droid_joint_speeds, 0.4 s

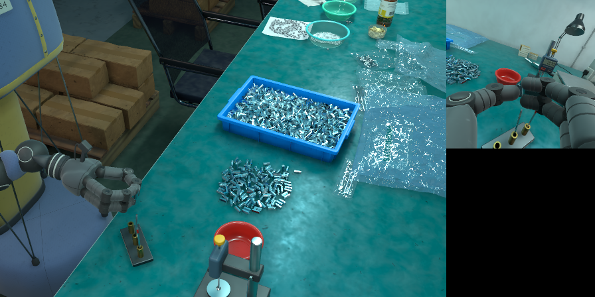R joints 67 74 -115 136 56 -44 124, 702 -344 156, 98 8 -19, 13 -96 23, 0, tips 0 -13 159, 15 10 160, -15 10 160. Torso joints 619. Camera 1170 -1036 978, -27 72 -64, 93 37 2

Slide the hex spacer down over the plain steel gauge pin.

[-0.39, -0.17, 0.23, -0.10, 0.62, 0.11, -0.23, 1.00, 0.000, 0.000, 0.000, 0.000, 0.000, 0.000, 0.000, 0.000, 0.000, 0.000]
